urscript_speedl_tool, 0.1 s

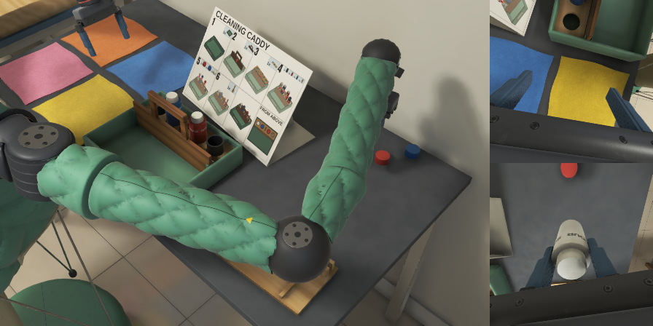R 299 922 996, 1 100 0, 83 -1 -56, 47. L -397 904 1342, 29 92 -28, -68 0 -73, 110. Base. Camera 1929, 0 72 69, 100 0 0

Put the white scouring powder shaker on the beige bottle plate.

speedl(in_tool([-0.114, -0.177, -0.040, 0.00, 0.00, 0.00]), a=5) # right
rq_move(168) # right
speedl(in_tool([0.000, 0.000, 0.000, 0.00, 0.00, 0.00]), a=5) # left
rq_move(0) # left
set_base([0.000, 0.000, 0.00])
